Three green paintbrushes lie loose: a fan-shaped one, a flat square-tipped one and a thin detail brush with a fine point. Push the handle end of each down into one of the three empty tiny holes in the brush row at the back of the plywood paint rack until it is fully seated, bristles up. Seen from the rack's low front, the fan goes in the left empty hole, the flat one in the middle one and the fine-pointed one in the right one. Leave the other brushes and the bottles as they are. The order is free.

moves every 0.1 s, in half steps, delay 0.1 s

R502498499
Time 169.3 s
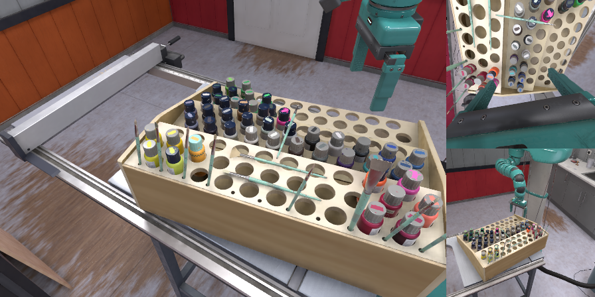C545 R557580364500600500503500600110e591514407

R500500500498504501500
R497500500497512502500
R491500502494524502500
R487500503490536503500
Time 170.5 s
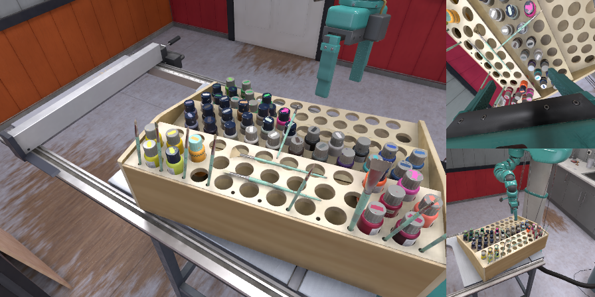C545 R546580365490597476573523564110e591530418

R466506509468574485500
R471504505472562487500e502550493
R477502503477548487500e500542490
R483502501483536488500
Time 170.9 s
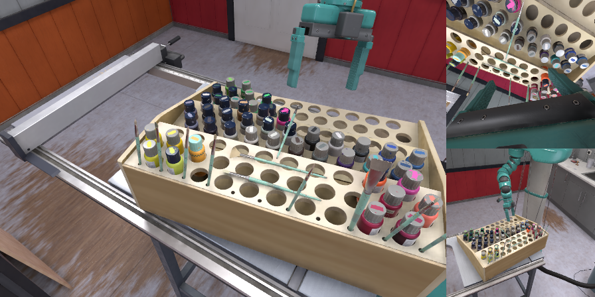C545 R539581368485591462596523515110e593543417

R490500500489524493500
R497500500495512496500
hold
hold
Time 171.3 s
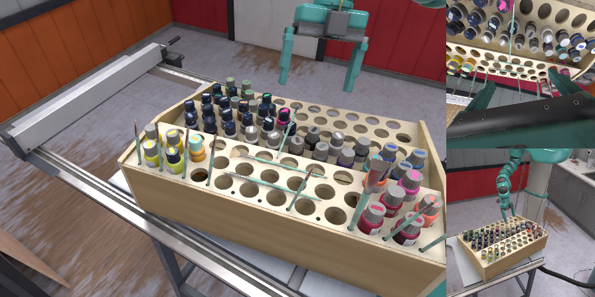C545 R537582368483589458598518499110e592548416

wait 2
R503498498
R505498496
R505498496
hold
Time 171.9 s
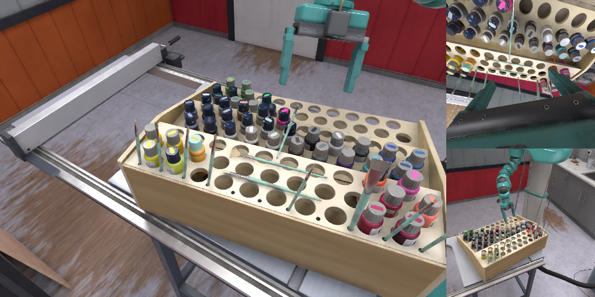C545 R537581368483589458598518499110e592548416

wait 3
R503498498e494504505
Re494506505
R502496499e491508507
Re489508509
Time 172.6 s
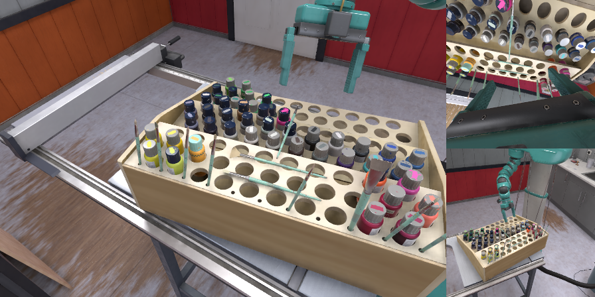C545 R537581368483589458598518499110e592548416

Re489510509
Re489506511
Re487506515
Re485508517
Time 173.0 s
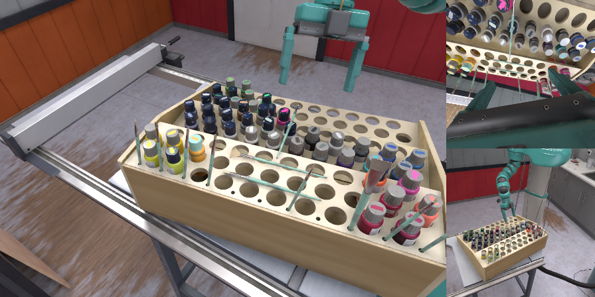C545 R537581368483589458598518499110e590550418

Re485506517
Re486504518
Re487504515
Re487504513
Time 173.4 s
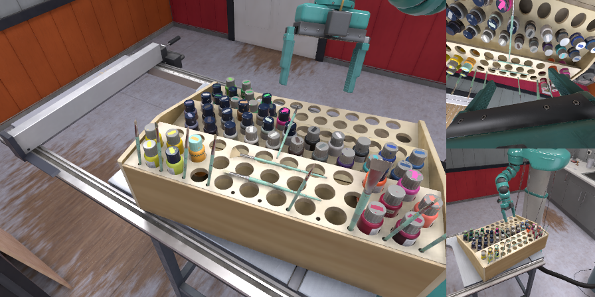C545 R537581368483589458598518499110e587551421

R503500498e489504511
Re493504511
Re492504509
hold
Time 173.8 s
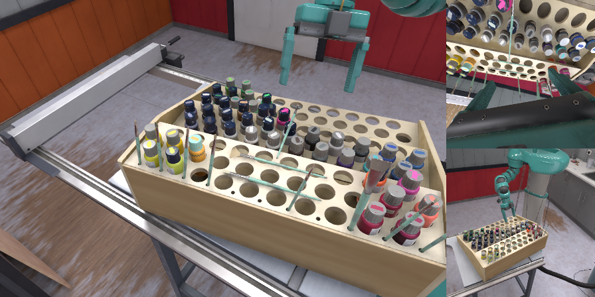C545 R537581368483589458598518499110e585552423

R502500499e495504504
R503500498e500502503
hold
hold
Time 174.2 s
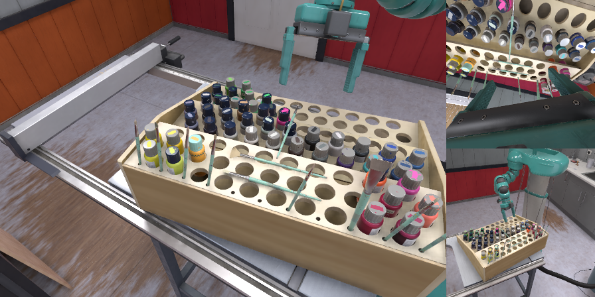C545 R537581368483589458598518499110e584552424

hold
R498508501497504500473
R496520505495508496460e501516514
R491538512492516493460e506516533
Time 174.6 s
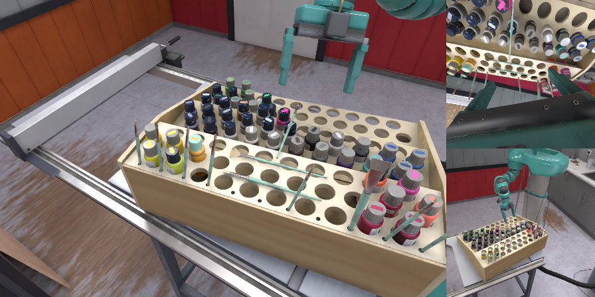C545 R537582368483589457598518497110e584553424

R488554520489524493460e512530539
R484568525485530491460e517556532
R481578525483532488460e517574522
R479574522485530487460e514582502
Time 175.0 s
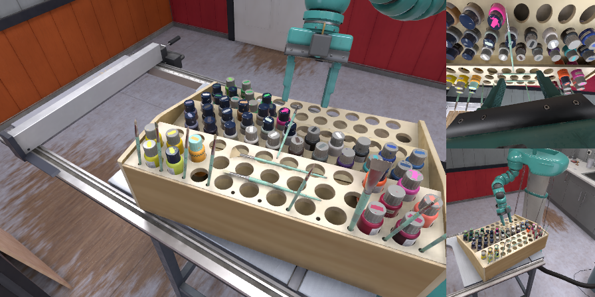C545 R533595372480586453597510478055e587560431

R485562517487526490471e511578481
R490548510491518492500e510564477
R494530502495510496500e504540482
R499516498
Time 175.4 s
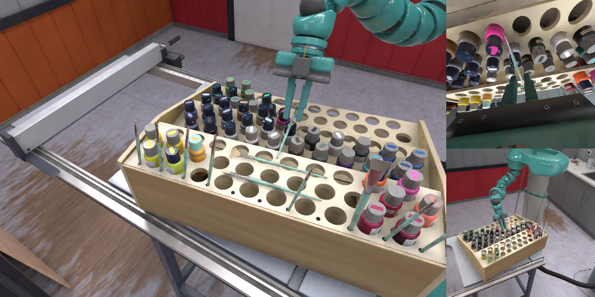C545 R530607376479583448593500462015e590576429

hold
R502498499
hold
hold
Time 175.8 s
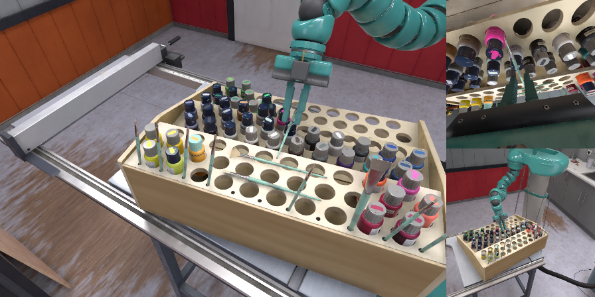C545 R530608376478583448592500461015e590578427

hold
R501502494
R498508491e494512489
R496516488e493518485
R496520485500502500500e495518486
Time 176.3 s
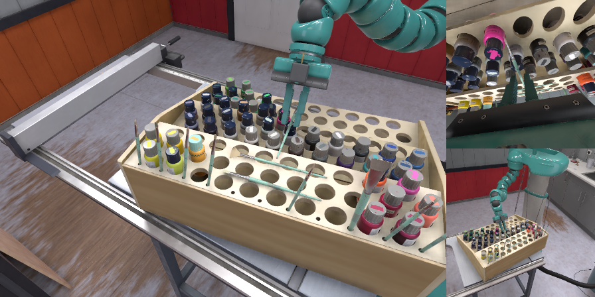C545 R529610375478583448592500462015e590579426

R499516488e495512491
R500510490
R501504494
hold
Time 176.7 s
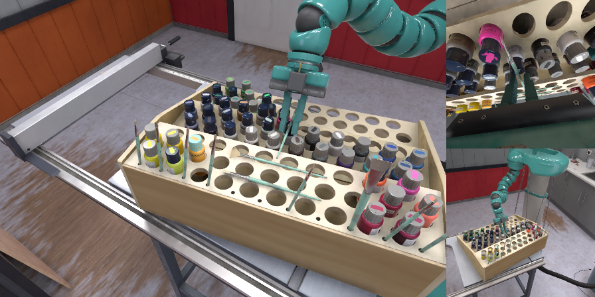C545 R528613373478583449592500461015e589582424

R503498498500500500485
hold
hold
hold
hold
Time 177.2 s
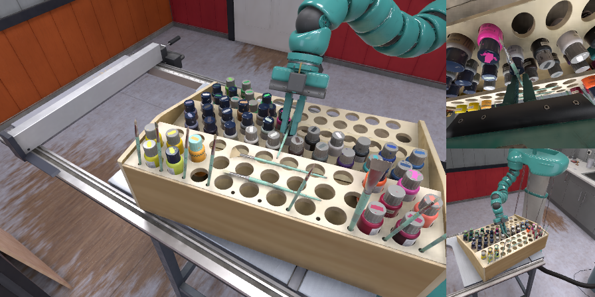C545 R528613373478583448592500461005e589582424

hold
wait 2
R503488500501496502500
R505476504502492506500
R504462505505482516500
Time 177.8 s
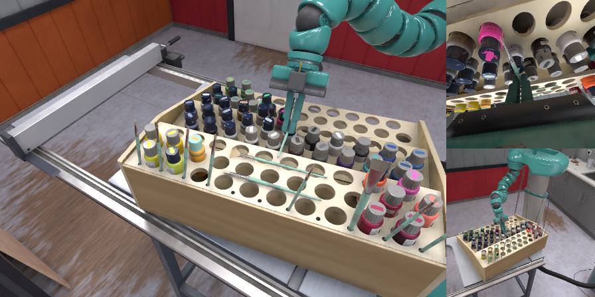C545 R528612373478583449593501462004e589581424

R503456500507468525500
R498456494511454537500
R490462487513446546500e495490494
R483468475515444549500e490490490
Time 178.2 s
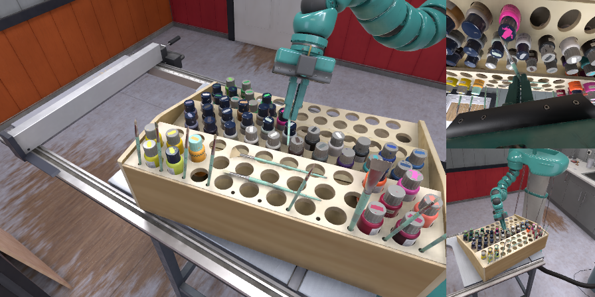C545 R528603373474581447597524489004e589577425

R477472464515444549500
R475474461518442549500
R472476461518444552500
R472480461521444552500e486486488
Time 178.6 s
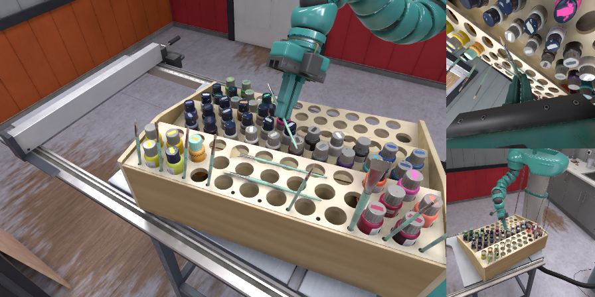C545 R522597367469577445578554532004e587573425

R468476459519446554500e483488485
R468480456521446552500e481474495
R468482456523446553500
R468480459525448554500
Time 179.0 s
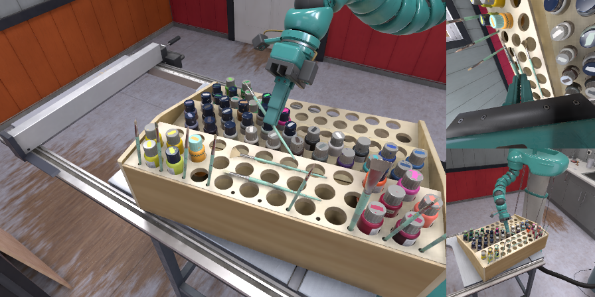C545 R515593358463573443534568565004e583568423

R470484458525450554500
R471484457525450554500
R470484455526450556500
R468486459529452556500
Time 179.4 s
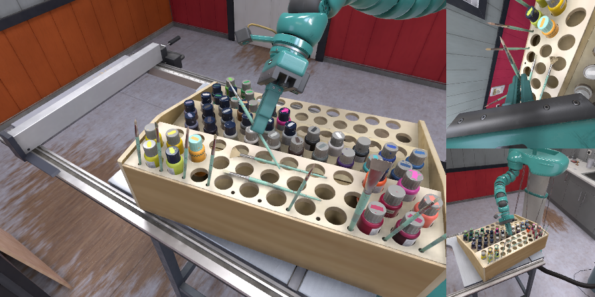C545 R508590349457568440480558579004e580560421

R471490457529454556500
R474494460527456555500
R478500462528458552500
R481504466524466544500
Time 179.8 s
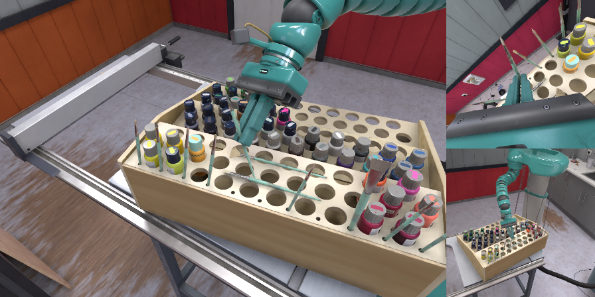C545 R502589341452562438437525574004e577557414

R485512471519476534500
R490514477512486521500
R492510483506492511500
R498504491
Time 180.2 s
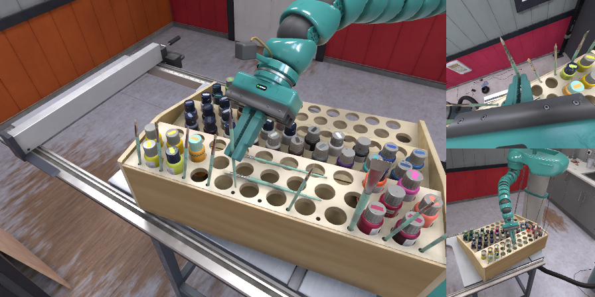C545 R498591335449559437423501564004e576558408

R502500496501500502500
hold
R504498499
R503500500
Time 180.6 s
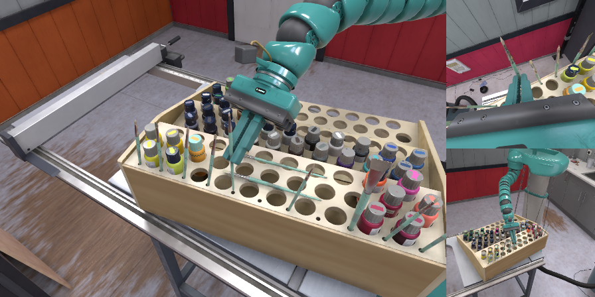C545 R498591334449559437422500563004e576558407

hold
hold
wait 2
R501500502
R501504502
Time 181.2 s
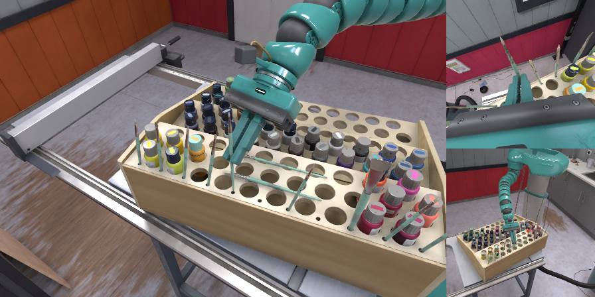C545 R498592334449559437422500563004e576558407

R503508500
R502508499
R502508499
R503508500
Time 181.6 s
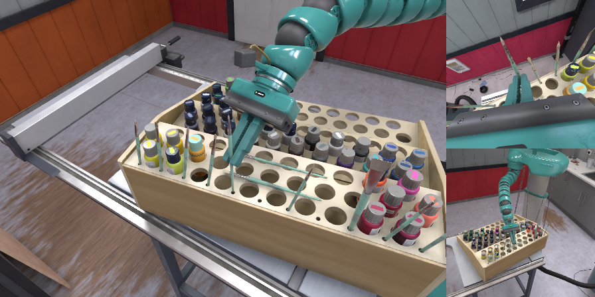C545 R497593335449559437422500563004e576560407

R503508500
R503508500
hold
hold
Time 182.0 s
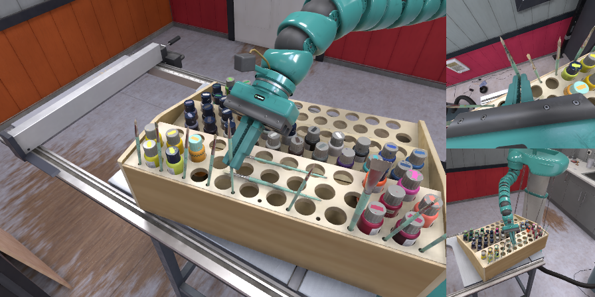C545 R498595335449559437422500563004e576561407

hold
R502510499
R502518499
R503530500
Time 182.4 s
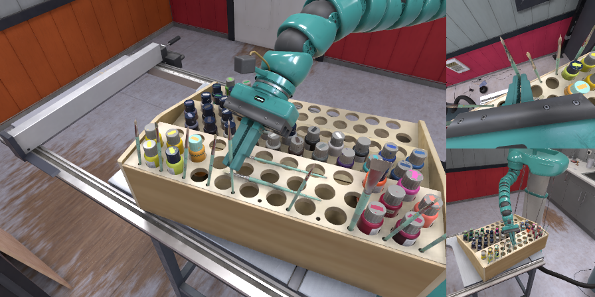C545 R497596335449559437422500563004e576562407

R503538500
R503542500
R502540499
R502532499
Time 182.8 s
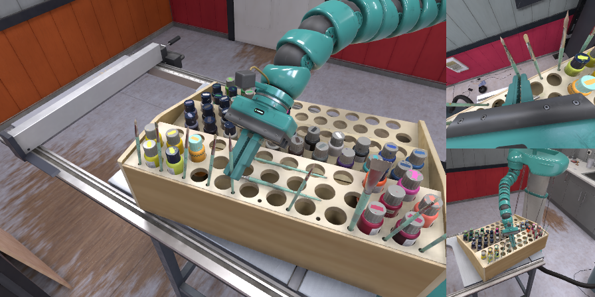C545 R497603335449558437422500563004e576566407

R503520500
R503510500
R503508500
hold
hold
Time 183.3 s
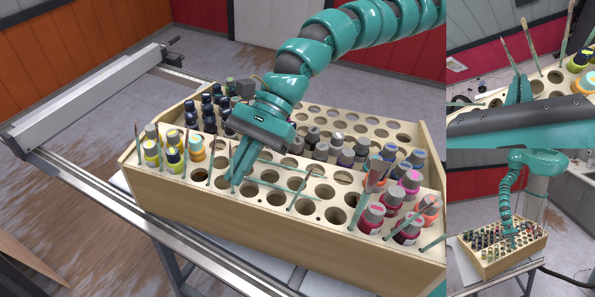C545 R497606335449558437422500563004e576569407

R503504500502500499511
R503500500
hold
hold
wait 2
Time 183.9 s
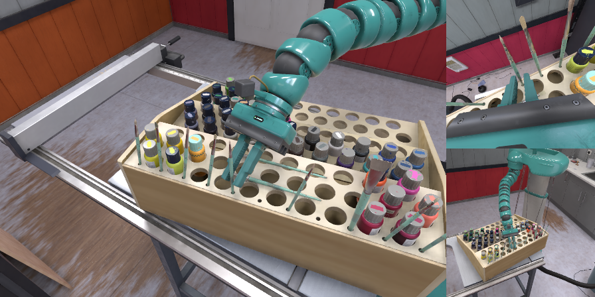C545 R497606335449559437422500563015e576569407

hold
hold
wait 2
R505496496
hold
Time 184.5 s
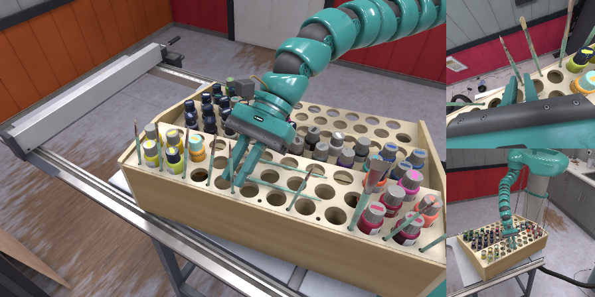C545 R497606335449559437422500563015e576569407

hold
hold
R509492508
R517484515e507492522
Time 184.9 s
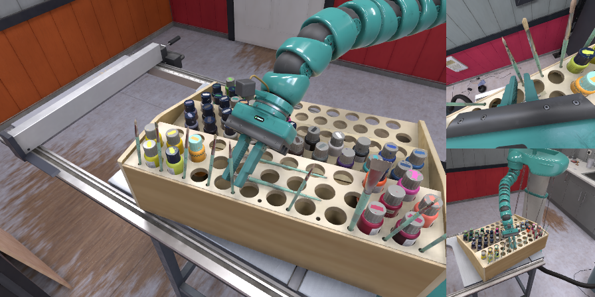C545 R498606334449559437422500563015e576568407

R524474527498504494500e509494531
R532470531495508486500e513498533
R530480519485520468500e505494519
R526498505478532452485e494486505
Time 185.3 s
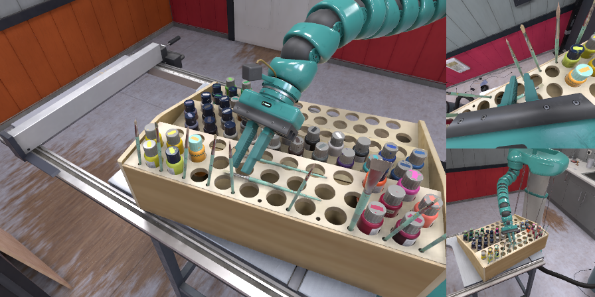C545 R502601339450560438424504565015e579567413

R519504492474538444500e488476494
R520508490475540441500
R519506488476542440500
R519508488479542440500
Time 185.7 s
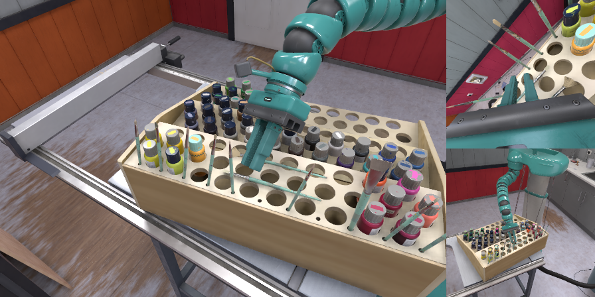C545 R506601339458567438452542577010e578563412

R516510488483544442500
R516508488483544445500e488482471
R516514488486540450500
R513516490489532460500e492504473
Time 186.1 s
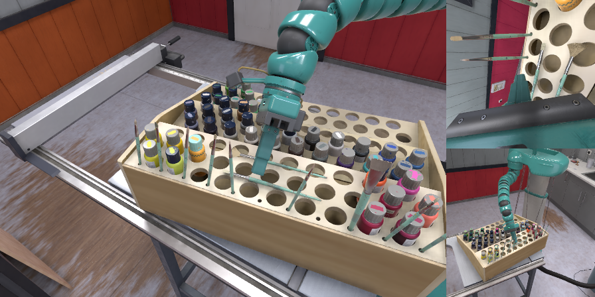C545 R509603337469573440501564577000e575556408

R511512491495522474500e497502480
R506514495498514484500
R506510495
hold
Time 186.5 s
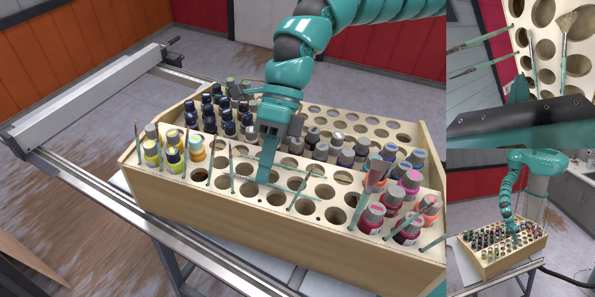C545 R511607335475576441529564571000e574556404

hold
hold
R503498500500502500500
hold
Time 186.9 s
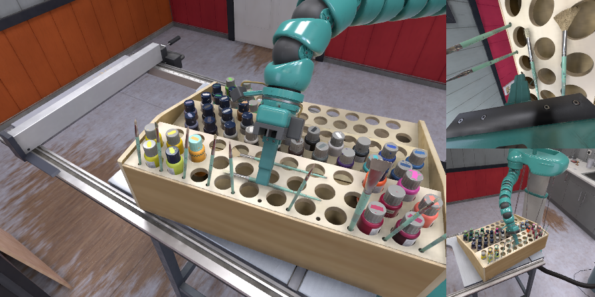C545 R511607335475577441530564571000e574555403

R503500500500500500500
R503504500e498522501
R503512500
R502518503
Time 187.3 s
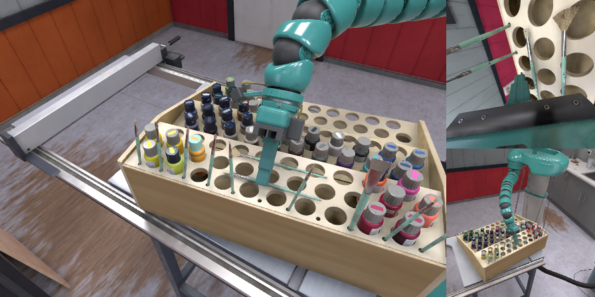C545 R511608335475577441530564570000e574556403

R502518503
R502514503
R504508502
R505502504
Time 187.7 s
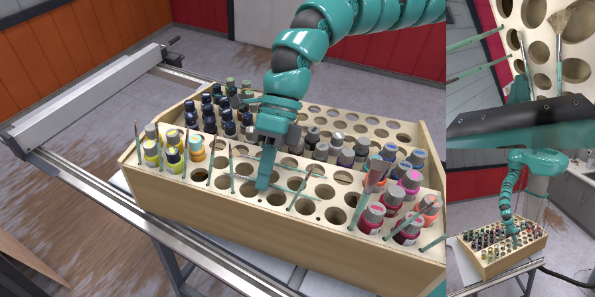C545 R511612335475577441530564571000e574560403

R506498508
R509498511
R508498514
R509498515e501532514
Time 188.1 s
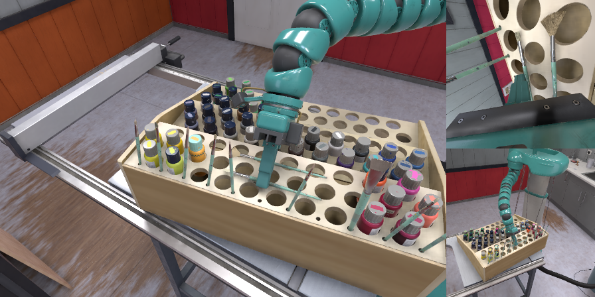C545 R511612337475577441530564571000e574563405

R510500513
R506500508
hold
R502496499
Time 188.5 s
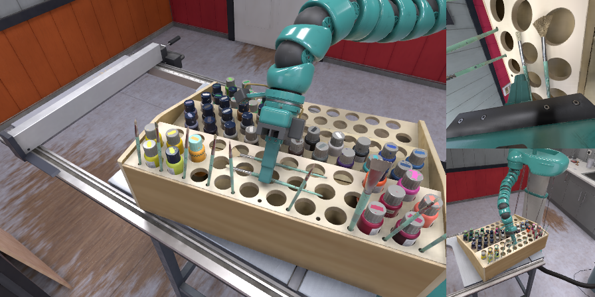C545 R513611339475577441530564570000e575568408

R502488499
R504478499497498500500
R509476505493496501515
R514480517491496502500
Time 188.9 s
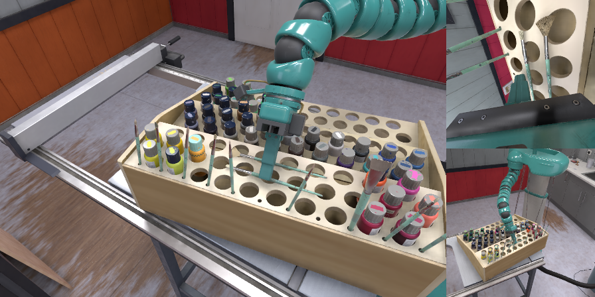C545 R513609339475576440530565570000e575567408

R518492524490496500500
R518504519490494500500
R513516513
R508512507497498500500
